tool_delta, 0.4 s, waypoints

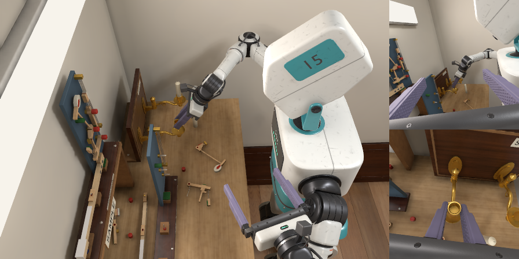R -135 1121 973, -56 83 4, 7 0 100, 28. L 99 809 492, -35 7 94, 94 5 34, 128. Base. Camera 1275, -5 77 64, 100 6 0

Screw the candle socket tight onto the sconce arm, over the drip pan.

R496500506500500500472 L500500500500500500500 B500500500
